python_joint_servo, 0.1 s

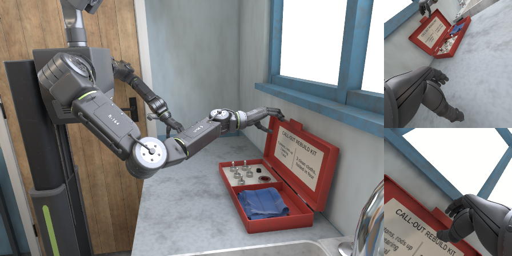R joints 39 19 -45 86 -38 -42 73, 703 -103 259, 80 0 -60, 60 0 80, 40, tips 12 13 105, 18 66 105, 3 66 105, -11 66 102, -23 68 92. L joints 43 86 -87 127 30 -21 38, 359 279 97, 4 -3 -100, -82 57 -5, 72, tips 13 3 104, 17 -82 105, 4 -82 105, -10 -82 102, -24 -82 89. Torso joints 811. Base. Camera 348 -926 514, 8 96 -28, 99 -9 -5
right.servo_j([0.672, 0.339, -0.785, 1.496, -0.664, -0.731, 1.274])
right.gripper.move(0.040)
right.move_thumb(0.012, 0.013, 0.105)
right.move_index(0.018, 0.066, 0.105)
right.move_middle(0.003, 0.066, 0.105)
right.move_ring(-0.011, 0.066, 0.102)
right.move_little(-0.023, 0.068, 0.092)
left.servo_j([0.750, 1.510, -1.522, 2.213, 0.518, -0.366, 0.664])
left.gripper.move(0.072)
left.move_thumb(0.013, 0.003, 0.104)
left.move_index(0.017, -0.082, 0.105)
left.move_middle(0.004, -0.082, 0.105)
left.move_ring(-0.010, -0.082, 0.102)
left.move_little(-0.024, -0.082, 0.089)
torso.move(0.811)
base.move(0.000, 0.000, 0.000)

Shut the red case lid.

right.servo_j([0.696, 0.311, -0.777, 1.425, -0.704, -0.690, 1.304])
right.move_thumb(0.013, 0.013, 0.104)
right.move_middle(0.003, 0.065, 0.105)
left.gripper.move(0.073)
left.move_thumb(0.013, 0.003, 0.105)
left.move_middle(0.004, -0.081, 0.105)
left.move_little(-0.023, -0.083, 0.089)
